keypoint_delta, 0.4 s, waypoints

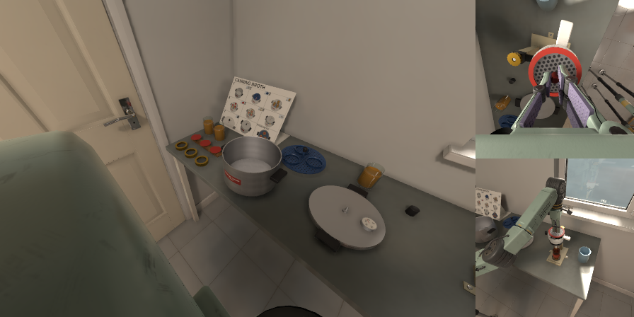R 633 241 36, 2 100 1, -52 2 -86, 11. Base. Camera 547, 0 65 76, 100 0 0

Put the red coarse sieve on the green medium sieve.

R501508503491500488502499507 B500500500
